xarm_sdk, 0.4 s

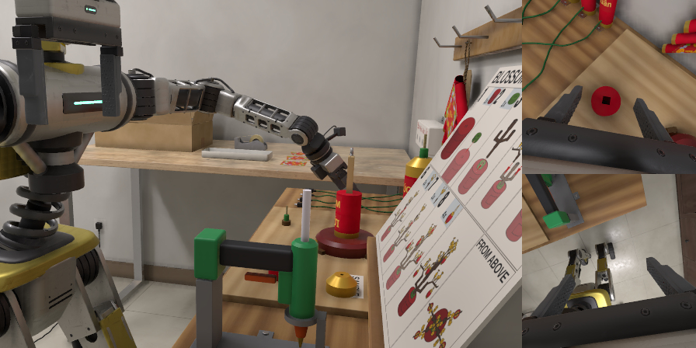R 275 -220 353, 0 0 -100, 0 -100 0, 110. L 473 583 106, 54 37 -76, 57 -82 0, 80. Base. Camera 643 -654 392, -31 93 -20, 95 33 2
right.set_servo_cartesian([275.3, -220.1, 353.4, -179.9, 0.0, 0.0])
right.set_gripper_position(850)
left.set_servo_cartesian([473.0, 583.0, 106.5, 179.7, -40.9, 35.1])
left.set_gripper_position(615)
base.move(0.0, 0.0, 0.0)

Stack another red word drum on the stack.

left.set_servo_cartesian([479.9, 586.2, 81.9, 179.7, -40.9, 35.1])
left.set_gripper_position(592)
